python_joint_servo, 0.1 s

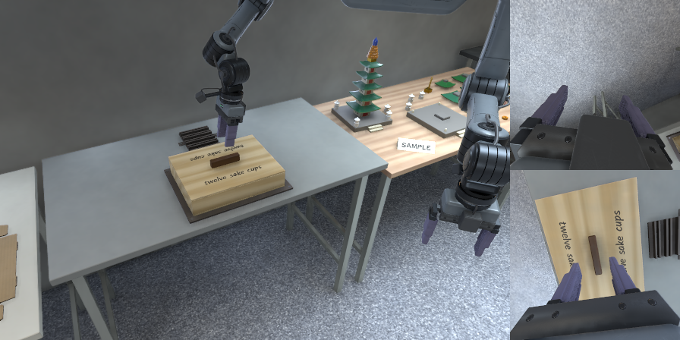R joints -48 30 22 124 -61 -57 -68, 178 -413 165, 12 -13 -98, -71 -71 0, 50. L joints -3 1 -8 101 7 -98 1, 414 207 168, 0 0 -100, 0 -100 0, 94. Torso joints 653. Base. Camera 1051 -21 770, -75 -26 -61, -32 95 0
right.servo_j([-0.842, 0.526, 0.388, 2.166, -1.064, -1.002, -1.188])
right.gripper.move(0.050)
left.servo_j([-0.046, 0.024, -0.144, 1.765, 0.121, -1.717, 0.025])
left.gripper.move(0.094)
torso.move(0.653)
base.move(0.000, 0.000, 0.000)

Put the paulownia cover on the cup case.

finish()
